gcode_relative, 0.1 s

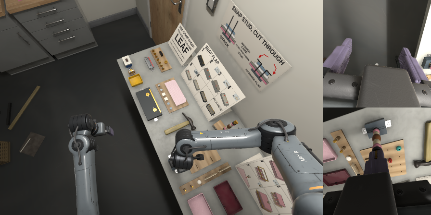R 233 -94 209, 0 0 -100, 99 17 0, 3. L 420 260 264, 0 0 -100, 0 -100 0, 94. Base. Camera 215 -9 1043, 36 -6 -93, -17 -99 0

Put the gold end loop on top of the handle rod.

T1 G91 G1 X-0.9 Y3.4 Z0.3 A0.1 B0.0 C-0.7 S0.1
